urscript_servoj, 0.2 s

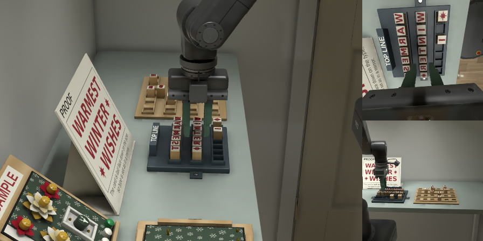R joints -11 44 99 0 37 99, 506 23 66, 0 0 -100, -100 -4 0, 27. Torso joints 485. Base. Camera 501 1077 597, 3 -90 -44, -100 -4 1
servoj([-0.1964, 0.7752, 1.7239, 0.0025, 0.6389, 1.7207])
rq_move(193)
set_torso([0.485])
set_base([0.000, 0.000, 0.0000])

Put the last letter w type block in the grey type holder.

servoj([-0.1040, 0.7658, 1.7057, 0.0033, 0.6671, 1.4293])
set_base([0.000, 0.000, 0.0002])
